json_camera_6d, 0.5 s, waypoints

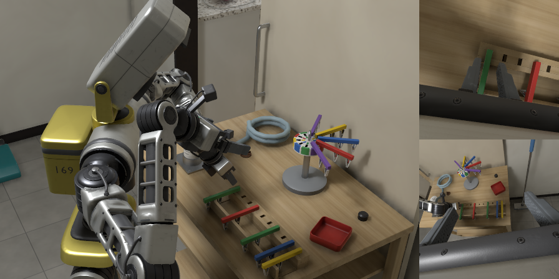R 33 -8 1256, 62 15 77, 64 47 -61, 110. L 64 122 1862, 42 57 70, 52 48 -71, 27. Base. Camera 1236, 1 -83 -55
{"right": {"position": [0.033, -0.008, 1.256], "rotation": [0.455, -0.868, -0.198, 0.635, 0.472, -0.611], "gripper": 0.110}, "left": {"position": [0.064, 0.122, 1.862], "rotation": [0.740, -0.665, 0.098, 0.523, 0.478, -0.705], "gripper": 0.027}, "base": [0.000, 0.000, 0.000]}

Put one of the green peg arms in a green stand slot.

{"right": {"position": [0.033, -0.008, 1.256], "rotation": [0.455, -0.868, -0.198, 0.635, 0.472, -0.611], "gripper": 0.110}, "left": {"position": [0.055, 0.132, 1.863], "rotation": [0.752, -0.653, 0.088, 0.505, 0.485, -0.714], "gripper": 0.027}, "base": [0.000, 0.000, 0.000]}
